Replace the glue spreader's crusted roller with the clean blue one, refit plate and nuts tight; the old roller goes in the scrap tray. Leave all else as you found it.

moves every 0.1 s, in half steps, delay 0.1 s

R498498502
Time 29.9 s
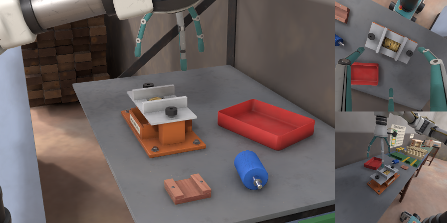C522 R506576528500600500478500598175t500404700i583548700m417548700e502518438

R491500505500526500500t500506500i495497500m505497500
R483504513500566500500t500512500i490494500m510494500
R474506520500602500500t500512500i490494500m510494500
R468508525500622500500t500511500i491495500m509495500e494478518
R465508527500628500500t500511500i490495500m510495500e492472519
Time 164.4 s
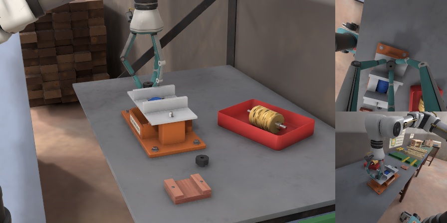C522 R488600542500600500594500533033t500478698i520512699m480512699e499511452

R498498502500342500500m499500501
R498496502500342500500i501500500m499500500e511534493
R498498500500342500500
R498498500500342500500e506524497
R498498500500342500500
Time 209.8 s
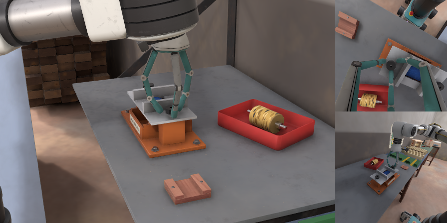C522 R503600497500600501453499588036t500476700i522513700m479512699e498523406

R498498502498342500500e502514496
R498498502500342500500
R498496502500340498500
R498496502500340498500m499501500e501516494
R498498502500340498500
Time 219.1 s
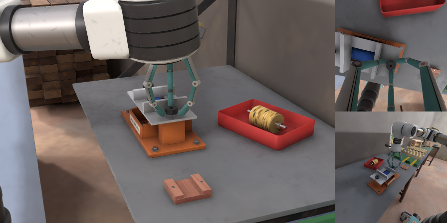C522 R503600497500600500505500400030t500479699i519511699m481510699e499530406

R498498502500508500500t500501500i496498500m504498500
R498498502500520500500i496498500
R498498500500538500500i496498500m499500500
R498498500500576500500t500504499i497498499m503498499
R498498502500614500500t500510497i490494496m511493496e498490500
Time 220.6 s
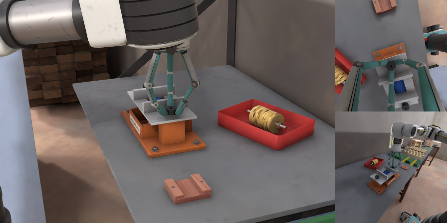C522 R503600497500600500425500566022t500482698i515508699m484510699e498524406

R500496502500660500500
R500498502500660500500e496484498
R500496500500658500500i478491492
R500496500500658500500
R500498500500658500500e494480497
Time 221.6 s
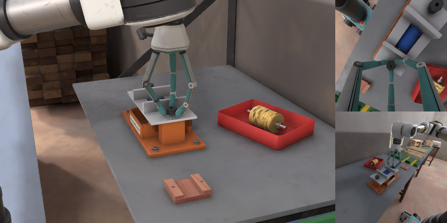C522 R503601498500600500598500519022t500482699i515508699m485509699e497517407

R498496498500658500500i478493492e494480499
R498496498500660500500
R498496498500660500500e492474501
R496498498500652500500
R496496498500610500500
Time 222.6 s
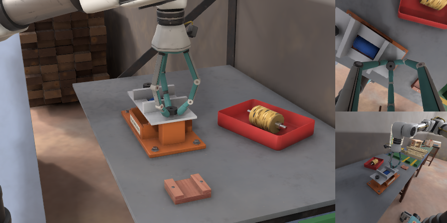C522 R504601498500600500537500407022t500482699i514508699m484509699e496511407

hold
R496496500500498500500t500507498i489497496m510493496
R496496500500494500500t500501500i500500501m500500501
R496496500500482500500t500499500i501500500m499500500
R496498500500464500500t500499500i501501500m499501500
R496498500500424500500t500498499i501501499m499501499
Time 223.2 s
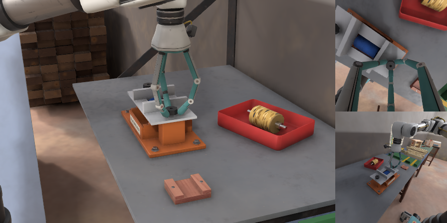C522 R504600497500600500544500410027t500479699i516509699m482509699e496512407

R496498500500386500500t500498500i502502500m498501500e502516496
R496498502500358500500t500497500i502502500m497501500
R498498502500346500500t500499500m498501500
R498498502500342500500i503501500m498501500e504522498
R498498502500340500500m499501500
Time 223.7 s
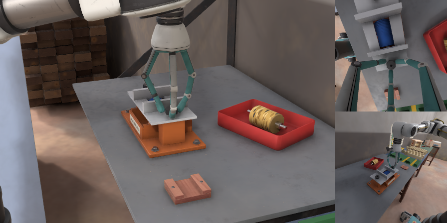C522 R503601497500600500598500481033t500477699i519511699m480511699e497516407

R498496502500340500500t500499500i502501500
R498496502500340500500i501501500e503518494
R498498502500340500500t500499501m500501500
R498498502500340500500i501500500e502514498
R498498502500340500500
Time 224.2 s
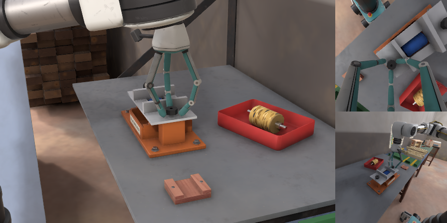C522 R503600497500600500560500580035t500476699i519512699m479512699e497519406

R498500502500342498500
R498498502500342498500e501516494
R498498502500342500500
R498496502500340500500
R498500502500340500500e501516494
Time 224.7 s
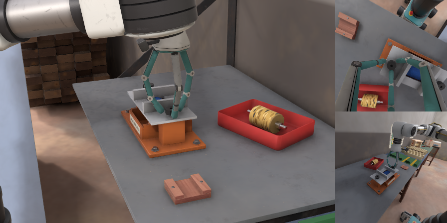C522 R503600497500600500455500589036t500476700i521512699m479512699e498522406

R498498502500340500500
R498498500500340498500
R496498502500340498500e501514494
R498498502500340498500
R498498502500340500500m498502501
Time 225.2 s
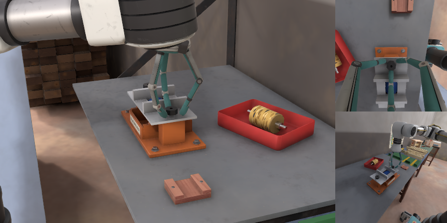C522 R503600497500600500400500498035t500476700i521512699m480512699e498525406

R498498502500340500500e500510496
R498498502500342500500m499500500
R498498502500342498500
R496498502500340498500
R496498502500348498500e500514498
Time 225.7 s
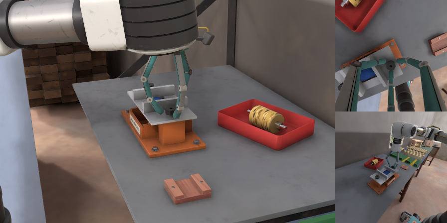C522 R503600497500600500458500409036t500476700i521512699m478512699e499528406

R498498502500390500500
R498496502500438500500
hold
hold
hold
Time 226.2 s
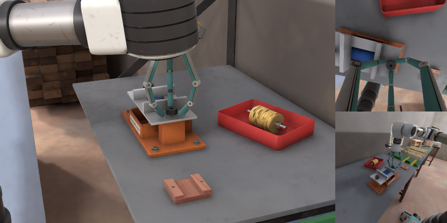C522 R503600497500600500506500400036t500476700i521512699m478512699e499528406

hold
R498498502500502500500t500505500i496498500m504498500
R498498502500504500500
Rt500505500m504498500
R498498502500508500500t500506500i496498500m504498500
R498498502500518500500t500500499m504498500
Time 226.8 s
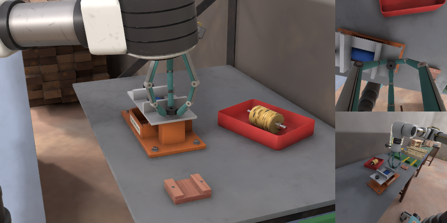C522 R503600497500600500504500400027t500480700i517510699m482510699e499528406

R498498500500538500500t500500499i496498500m499500500
R498500500498576500500t500506499i496498499m504497499
R498500502498614500500t500513497i489494496m512493496e498490496
R498498502498642500500t500516496i487493495m516491495
R498498500500654500500t500515495i486492494m516490494
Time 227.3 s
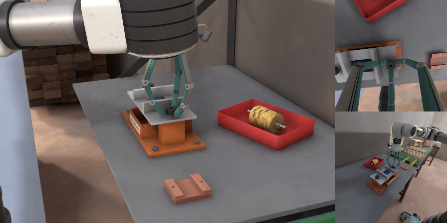C522 R503600498500600500451500413024t500482700i515509699m484510699e499527406

R498498500500658500500t500515495i483490493m517489493e497488494
R498498500500658500500t500517494i481489492m519488492
R498498500498658500500i481488492m521488491
R498498500498660500500e498488498
R498498500498660500500i481487492
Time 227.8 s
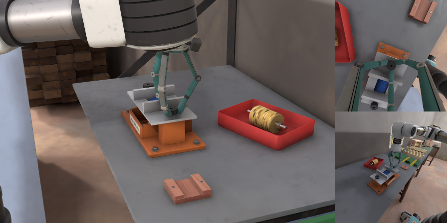C522 R503600497500600500400500505023t500483699i515509699m484509699e498525406

R498498500500660500500
R498498500500658500500e496484498
R498498500500658500500
R498498502500660500500
R498498502500660500500
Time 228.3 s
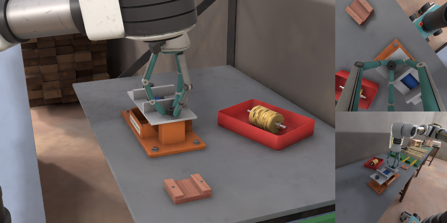C522 R503601497500600500461500592023t500483699i516509699m485510699e498522406

R498498502500660500500e498488502
R498498502500658500500
R498498502500658500500e496480500
R498498502500660500500
R498498502500660500500
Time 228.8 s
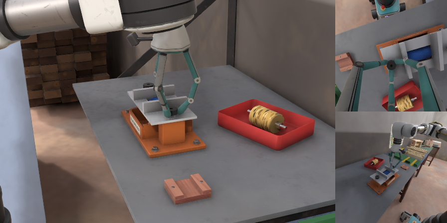C522 R503601497500600500565500576023t500483699i516508699m485510699e497519406

R498498502500660500500i479489492m518487493e496484500
R498498502500658500500
R498498502500658500500
R500498500500660500500e496486500
R500498500500660500500i479488491m519488492
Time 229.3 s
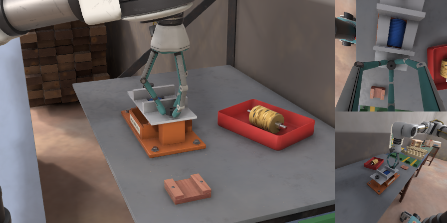C522 R503601497500600500597500474023t500483699i516509699m485509699e497516407

R500498500500660500500e494478501
R500498500500650500500
R500496500500610500500
hold
R500498500498524500500
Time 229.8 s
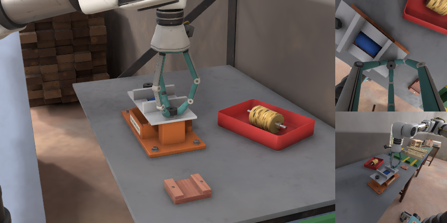C522 R503601497500600501540501408023t500482699i516508699m485509699e496512407

hold
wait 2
Rt500509498i489495497m510494497
R500496500500494500500t500501500i500500501m500500501
R500498500500482500500t500499500i501500500m499500500
R498498500500464500500t500499500i501501500m499501500
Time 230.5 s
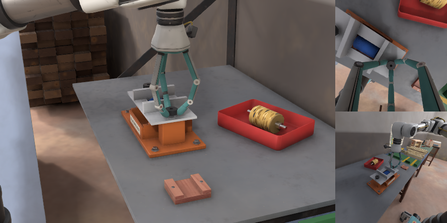C522 R503600497500600500538500407025t500481700i517509700m483510700e496512407

R498498502500428498500t500499499i502501499m499501499
R498498502500392498500t500498499m498502499e502516496
R498498502500364500500t500497500i503502500
R498498502500354500500e502516496
R498498502500350500500m498501500
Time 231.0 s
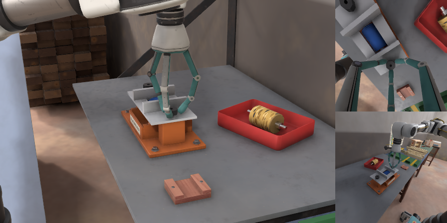C522 R504601497500600500585500447032t500477699i519510699m481511699e497515407

R496498502500350500500t500499500i501501500m498501501
R496498502500350500500i501501500e502518496
R498498502500350500500
R498498502500350500500e501510494
R498498502500358500500
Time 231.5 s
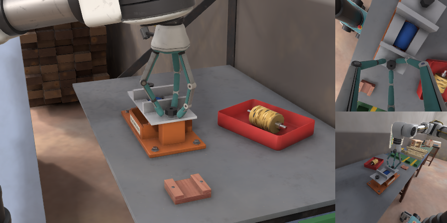C522 R503601497500600500588500547036t500476699i521512699m479512699e497518406

R498498502500396500500i502501501
Ri503501501
hold
Ri504501501
hold
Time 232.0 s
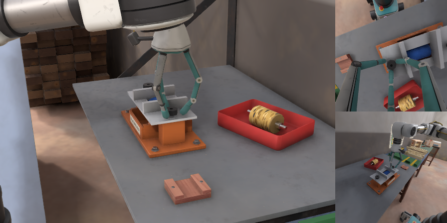C522 R504601497500600500550500587035t500476699i519512699m479512699e497519406

Ri504501501
Rt500505500i497498501m504498500
hold
Rt500505500i496498500m504497500
Rt500505500i495497499m504497500
Rt500499500i499499499m504497500
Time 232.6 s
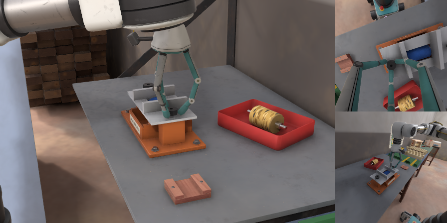C522 R503601497500600500550500587026t500481700i517510700m483510700e497519406

Rt500499500m504498500
Rt500508498i490494497m509495497
Rt500521493i475486490m523487490
Rt500526490i468482485m530483485
hold
R498496502500512500500t500525491i466481484m531483485
R498496502500532500500t500528489i462479481m535481482
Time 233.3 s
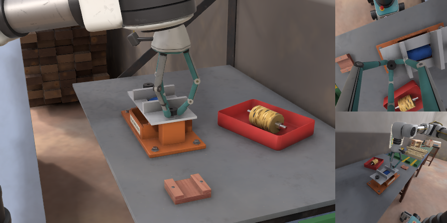C522 R503601497500600500550500587022t500483698i516509699m486508699e497519406

R498496502500552500500t500531487i459476478m538478479
R498496504500564498500t500532486i457475476m540477477
R498496504500568498500i456476476m540478478
R498496504500570500500e498492500
R498496504500570500500i456478477
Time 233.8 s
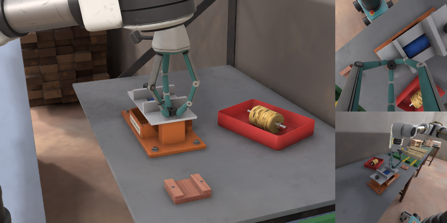C522 R503601497500600500578500563021t500483698i517508699m487508698e497519406

R498496504500570500500
R498496504500570500500m537476479
R497496506500570500500i454480477
R500496504498572500500i452482476m536473479e498490498
R500496504500572500500t500531487i451485476m534470479
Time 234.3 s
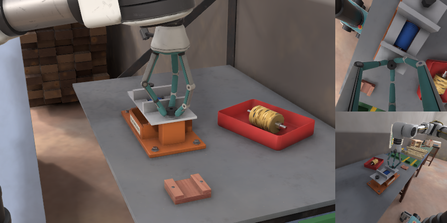C522 R503601497500600500598500519021t500484698i519504699m490513698e497517406

R499496506500572500500i450489476m531468479
R499496506500570498500i448492476m528466480
R501496506500570498500
R501494506500570498500t501531487i446494476m528464479e498492502
R501496506500560500500i446495476m527463479
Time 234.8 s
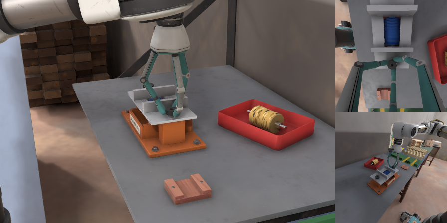C522 R503601497500600500596500471021t500484698i520501699m493514698e497516407

R503496506500540500500t501530487i445497475m527461478
R504496504t501530487i444498475m526460478
Rt501530488i444499475m525459479
Rt501530487i443501475m524458478
Rt501530487i443503475m524457478
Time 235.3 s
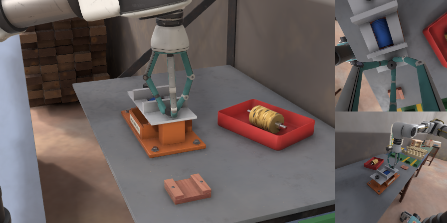C522 R503601497499600500588500452021t500484698i520501698m492514698e497515407

Rt501523491i454498482m523468484
Rt500508498i486498497m507490497
Rt500499500i501500500m499500500
Rt500499500i501501500m499500500
Rt500499500i501502500m498501500
R500496504t500499500i501503500m498501500
Rt500497500i503505500m494501500
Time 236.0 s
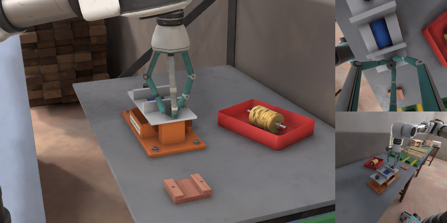C522 R503601497500600500587500451027t500480699i522501699m490515699e497515407

Rt500495500i501507500m491499500
Rt500494501i500508501m491498501
Rt500497501i498506501m494498501
R498496502t500500501i499504501m497498501
R498486502i499502500
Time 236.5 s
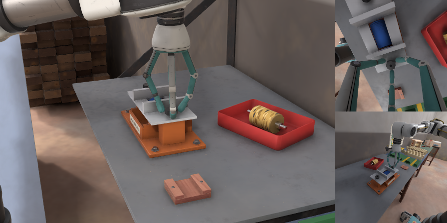C522 R504601497500600500587500451037t500474700i522511700m480514699e497515407

R498470502t500501500m499499500
R498450502
R498434502
R496426502
R496428500e486462495
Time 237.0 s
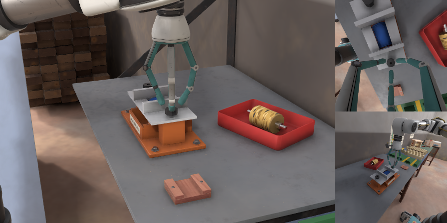C522 R504593497500600500587500451036t500475700i522512700m479512700e495510407

R498436502
R498448500
R498466502
hold
hold
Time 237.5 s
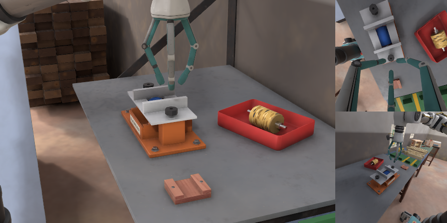C522 R503582497500600500587500451036t500475700i522512700m479512700e493505406

hold
hold
hold
hold
hold
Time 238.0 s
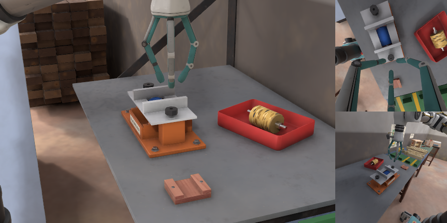C522 R503582497500600500587500451036t500475700i522512700m479512700e493505406

hold
hold
hold
hold
hold
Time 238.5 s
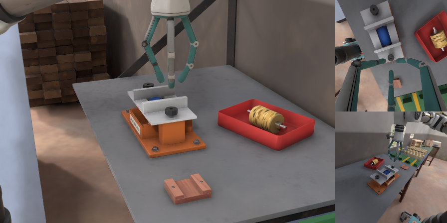C522 R503582497500600500587500451036t500475700i522512700m479512700e493505406

done
